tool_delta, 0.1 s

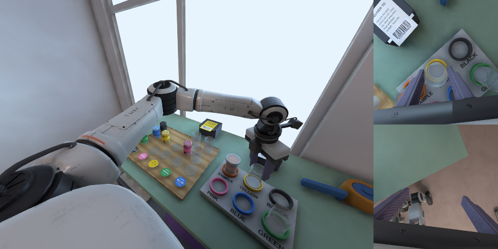R 462 230 -206, 0 100 0, 31 0 -95, 128. L 276 394 318, 20 98 5, 26 0 -97, 53. Base. Camera 503, 0 52 86, 100 0 0

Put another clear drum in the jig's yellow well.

R500500500 L498500511500500499515 B500500500
